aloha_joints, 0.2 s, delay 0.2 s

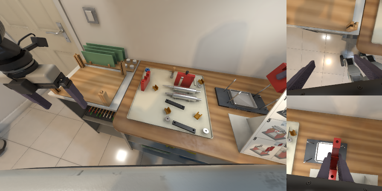R joints 130 81 -119 77 -90 87 11, 458 -614 200, 24 -8 -97, -30 -95 0, 20. L joints 98 70 -84 126 100 -99 57, 350 290 169, 0 0 -100, 0 -100 0, 128. Torso joints 391. Base. Camera 145 -1 492, 61 -1 -80, -2 -100 0
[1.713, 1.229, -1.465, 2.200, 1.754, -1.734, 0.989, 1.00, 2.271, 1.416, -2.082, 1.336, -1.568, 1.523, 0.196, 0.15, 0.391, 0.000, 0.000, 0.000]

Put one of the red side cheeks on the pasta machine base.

[1.713, 1.229, -1.465, 2.200, 1.753, -1.734, 0.988, 1.00, 2.220, 1.460, -2.079, 1.259, -1.568, 1.470, 0.051, 0.00, 0.391, 0.000, 0.000, 0.000]
